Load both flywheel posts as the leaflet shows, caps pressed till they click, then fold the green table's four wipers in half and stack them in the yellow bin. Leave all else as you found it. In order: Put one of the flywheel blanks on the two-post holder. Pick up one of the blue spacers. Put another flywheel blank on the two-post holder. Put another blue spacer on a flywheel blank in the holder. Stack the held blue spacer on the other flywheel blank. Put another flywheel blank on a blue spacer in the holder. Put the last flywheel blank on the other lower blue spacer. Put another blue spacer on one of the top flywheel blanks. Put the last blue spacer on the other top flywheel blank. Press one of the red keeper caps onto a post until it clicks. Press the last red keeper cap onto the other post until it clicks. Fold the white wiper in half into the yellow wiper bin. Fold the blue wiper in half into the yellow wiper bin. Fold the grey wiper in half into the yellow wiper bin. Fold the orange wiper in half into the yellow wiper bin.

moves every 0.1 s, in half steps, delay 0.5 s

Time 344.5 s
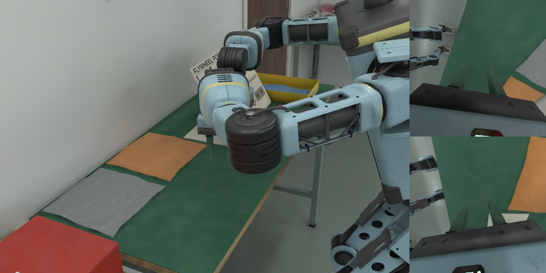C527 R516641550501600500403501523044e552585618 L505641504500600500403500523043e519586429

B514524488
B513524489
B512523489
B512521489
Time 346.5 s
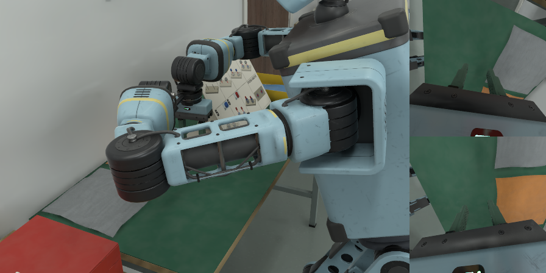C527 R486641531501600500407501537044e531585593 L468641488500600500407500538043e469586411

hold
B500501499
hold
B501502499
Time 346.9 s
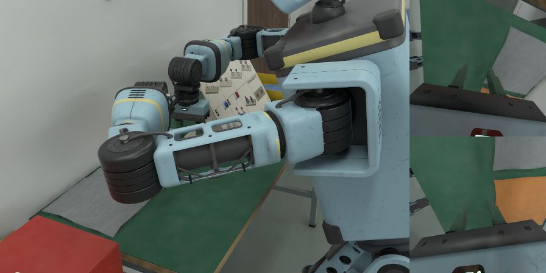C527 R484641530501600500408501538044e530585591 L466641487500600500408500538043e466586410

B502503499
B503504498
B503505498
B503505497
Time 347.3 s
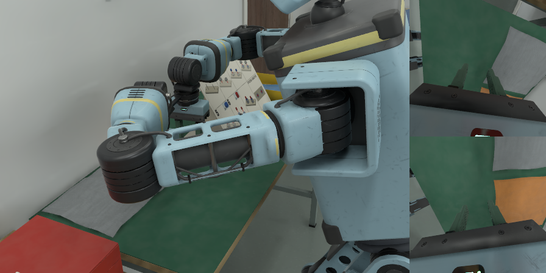C527 R484641531501600500408501538044e530585591 L466641487500600500408500539043e465586410

B503506497
B503507497
B504507497
B504507496
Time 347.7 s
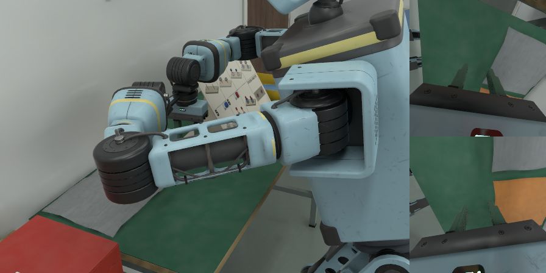C527 R483641530501600500408501539044e529585590 L465641487500600500408500539043e464586409

B504508496
B505508496
B505508496
B505509496
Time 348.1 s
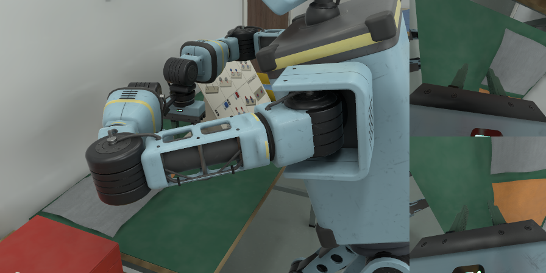C527 R481641529501600500408501540044e528585589 L462641486500600500408500540043e461586408

B505509496
B505509495
B505509495
B505510495
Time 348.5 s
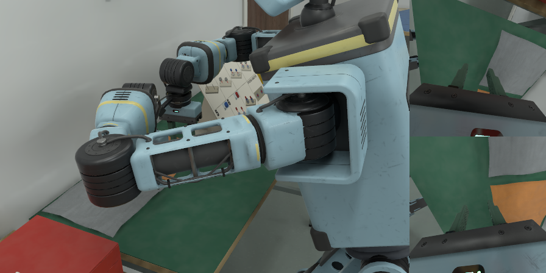C527 R479641528501600500409501541044e526585587 L459641485500600500409500541043e457586408

B505509496
B505509496
B505509496
B505508496
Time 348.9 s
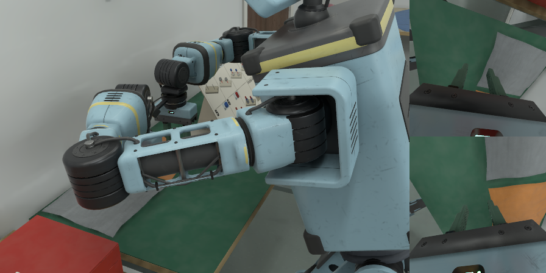C527 R476641526501600500409501542044e524585585 L456641483500600500409500542043e453586406

B505508496
B504508496
B504507496
B504506497
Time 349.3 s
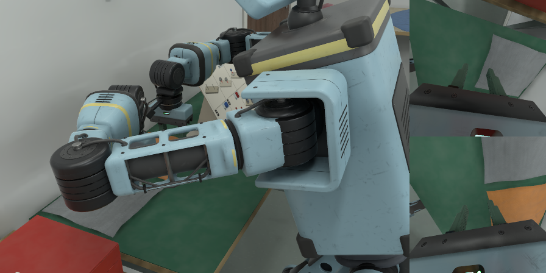C527 R473641525501600500410501543044e521585583 L452641482500600500410500543043e448586405

B503506497
B503506497
B503505498
B502504499
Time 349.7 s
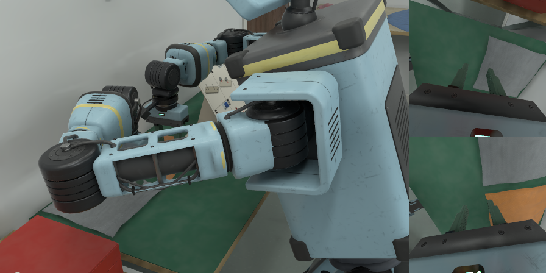C527 R470641524501600500410501544044e519585581 L449641481500600500410500544043e444586404

B501503499
B501502498
hold
hold
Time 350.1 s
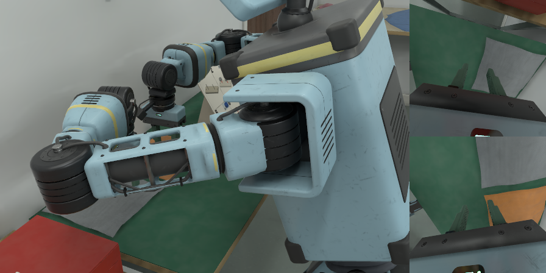C527 R468641523501600500411501545044e518585580 L447641481500600500411500545043e441586404

hold
hold
hold
hold
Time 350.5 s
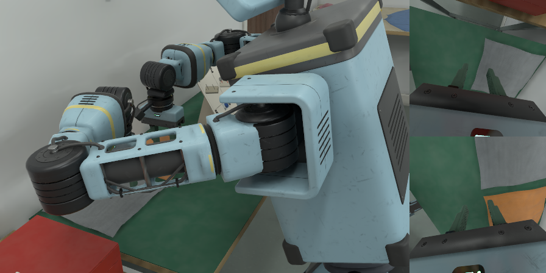C527 R467641522501600500411501546044e517585579 L446641480500600500411500546043e439586404

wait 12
R498502501 L498502501
R491508504 L491508504
R478516507 L478516507
R464526511 L464526511
R455534515 L455534515
R450538516 L450538516
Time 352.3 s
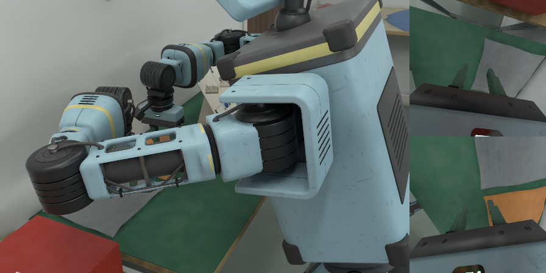C527 R467641523501600500411501546044e517585579 L446641481500600500411500546043e439586404

R452538517 L450536516
R453538516 L453536516
R450536516 L452536517
R450536516 L452536517
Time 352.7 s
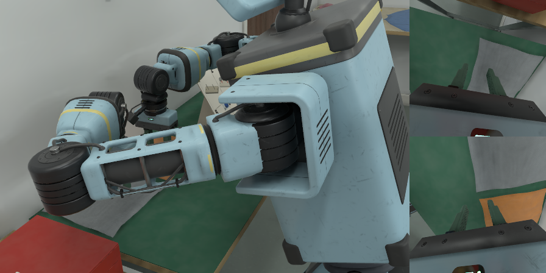C527 R461645525501600500411501546044e516587578 L440645483500600500411500546043e439587405

R452536514 L450538516
R453536516 L452538514
R452536517 L453536516
R457536514 L459536515
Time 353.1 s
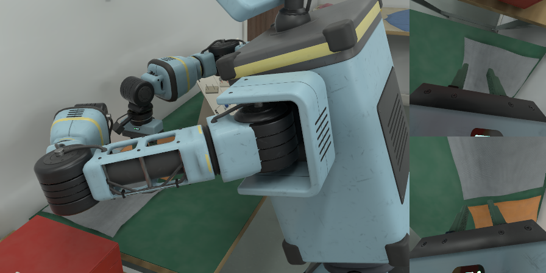C527 R452653528501600500411501546044e513591572 L430653486500600500411500546043e439591409

R464534511 L467534512
R480532506 L480532506
R494530502 L494528502
R500524500 L502524499
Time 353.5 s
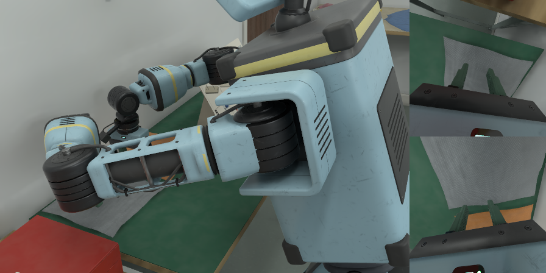C527 R440662532501600500411501546044e508595564 L418662490501600500411500546043e440594416

R500516500 L500518500
R499512498 L500512500
R500510500 L500508500
R500508500 L500506500
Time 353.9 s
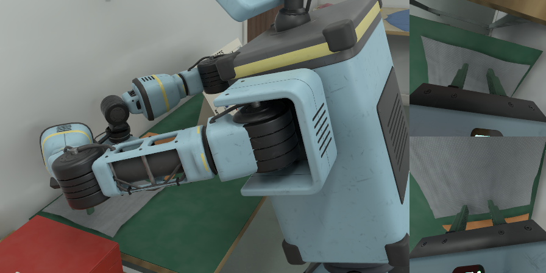C527 R434670534501600500411501546044e505598555 L412669492500600500411500546043e441598422

L501506502
R500502500
hold
hold
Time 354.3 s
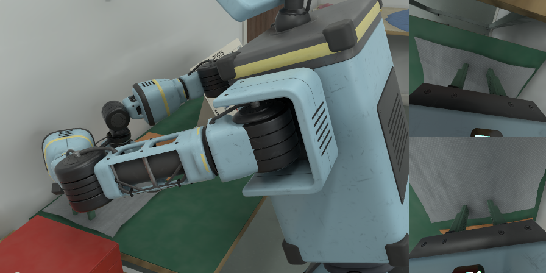C527 R434674534500600500411500546044e505600553 L412673492500600500411500546043e442600423

R500504500
R500506500
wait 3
R500506500500500500494 L500502500500500500494
hold
hold
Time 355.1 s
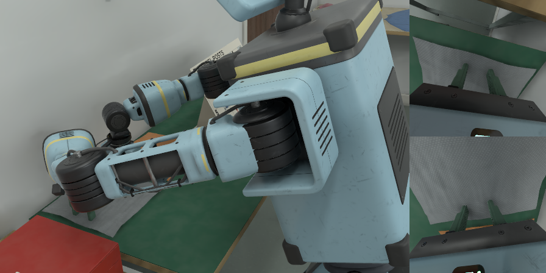C527 R434674534500600500411500546044e505601553 L412674492500600500411500546043e442600423

hold
R501506502500500500494 L498502501500500500495
hold
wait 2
R499506503500500500494 L498502501500500500495
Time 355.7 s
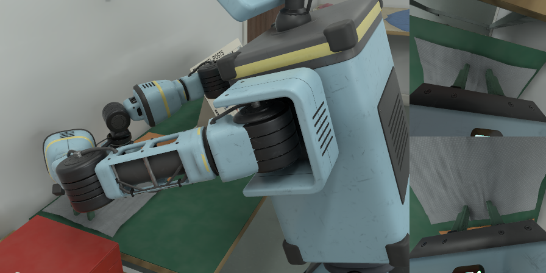C527 R434674534500600500411500546039e505601553 L412674492500600500411500546037e442600423

hold
hold
hold
R499506503500500500494 L500502500500498500494
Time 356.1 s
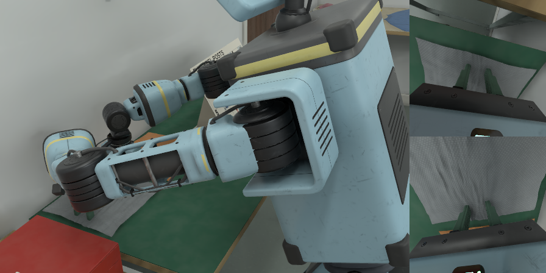C527 R434674534500600500411500545034e505601553 L412674492500600500411500546033e442600424

hold
hold
hold
R500506500502500499495 L498502501500500500496
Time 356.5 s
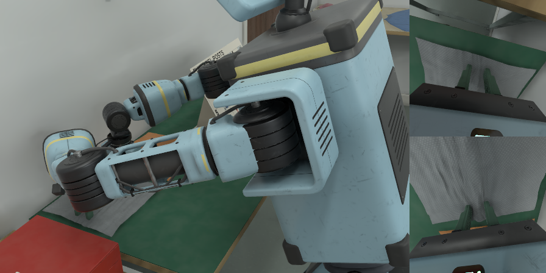C527 R434674534500600500411500545028e505601553 L412674492500600500411500546028e442600424

hold
R500506500500500500500
Re499496503
R501506502500500500494 L500502500500500500494
hold
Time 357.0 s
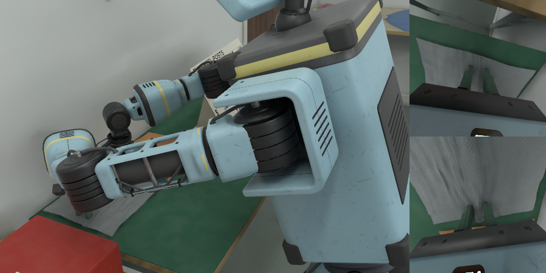C527 R434674534500600500411500545023e505601553 L412674492500600500411500545022e442600424

hold
hold
R498506501500500500496 L498502501500500500496
hold
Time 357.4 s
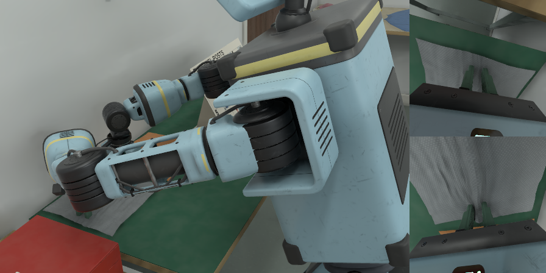C527 R434674534500600500411500545018e505600553 L412674492500600500411500545018e442600424

R500506500500500500497 L500502500500500500497
hold
R501506502500500500497
hold
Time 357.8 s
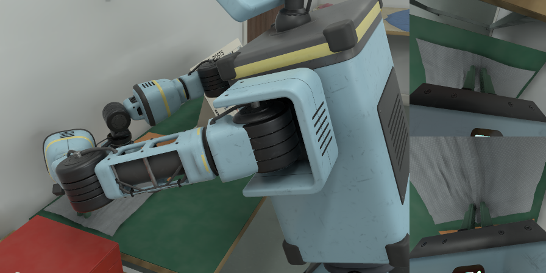C527 R434674534500600500411500545008e505600554 L412674492500600500411500545007e442600424

hold
R500506500500502500504
hold
hold
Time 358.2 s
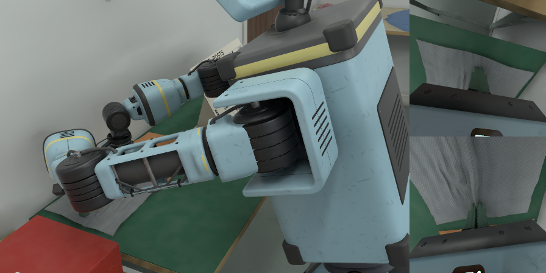C527 R434674534500600500411500545002e505600554 L412674492500600500411500545000e442600424

hold
hold
hold
hold
hold
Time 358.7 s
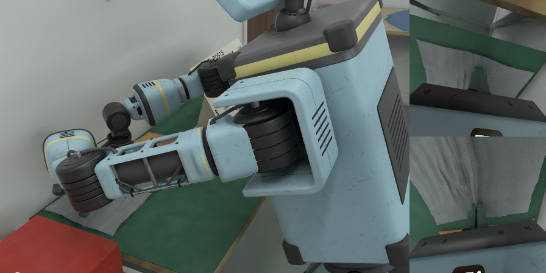C527 R434674534500600500411500546002e505600554 L412674492500600500411500545000e442600423

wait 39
L498498501
L498492501500500500520
L498490501
L500490500500500500538
L498494501
L497498502
hold
L498502501
L498506501
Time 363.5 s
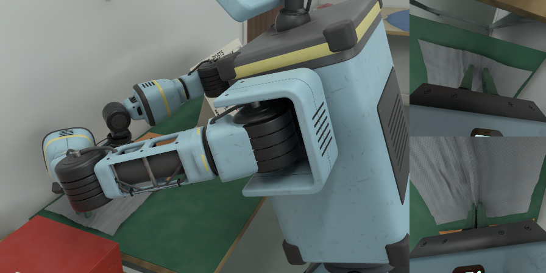C527 R434674534500600500411500546002e505600554 L412672492500600500411500545027e442600423

L500508500
L500510500
L500510500
L500508500
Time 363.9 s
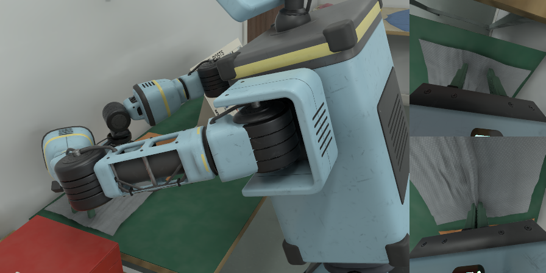C527 R434674534500600500411500546002e505600554 L412671492500600500411500545045e442599423

L500506500
hold
hold
hold
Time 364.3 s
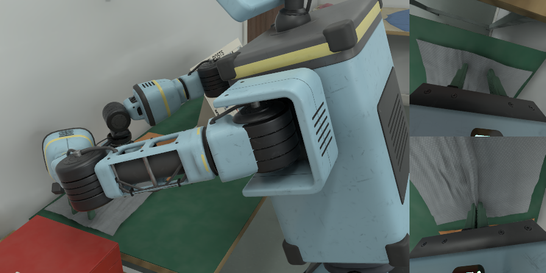C527 R434674534500600500411500546002e505600554 L412673492500600500411500545045e442600424

L499506498500500500494
hold
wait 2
L498504501500500500494
hold
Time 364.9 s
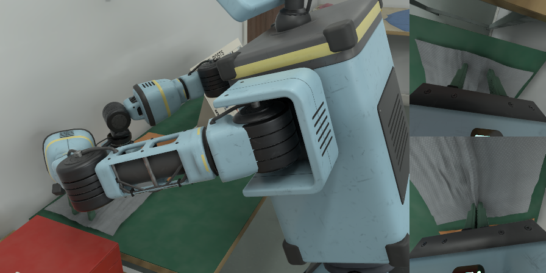C527 R434674534500600500411500546002e505600554 L412674492500600500411500545045e442600424

hold
hold
L500504500500500500494
hold
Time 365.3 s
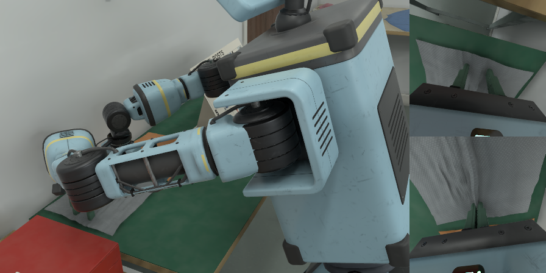C527 R434674534500600500411500546002e505600554 L412674492500600500411500545034e442600424

hold
hold
L499506498500500500495
hold
hold
